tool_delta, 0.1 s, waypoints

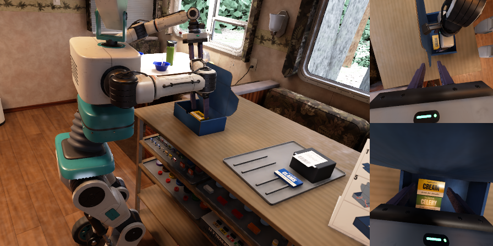R 143 581 1295, 19 98 12, 52 0 -85, 106. L 105 373 1422, 18 97 -19, -84 5 -55, 40. Base. Camera 628, 5 45 89, 99 -11 0

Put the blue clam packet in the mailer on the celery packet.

R498503452500500500500 L500500499 B500500500
